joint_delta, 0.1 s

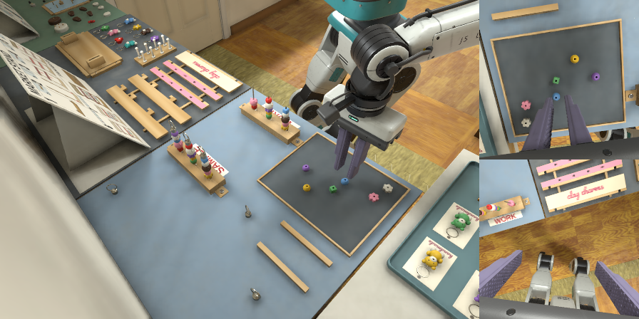R joints 105 0 -78 88 104 -102 90, 366 69 262, 0 0 -100, 0 -100 0, 128. L joints 54 90 -64 99 88 -80 34, 363 523 54, -1 0 -100, 41 -91 0, 20. Torso joints 346. Base. Camera 649 843 565, -13 -63 -77, -95 30 -8

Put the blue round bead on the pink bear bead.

L494504496495499510493500
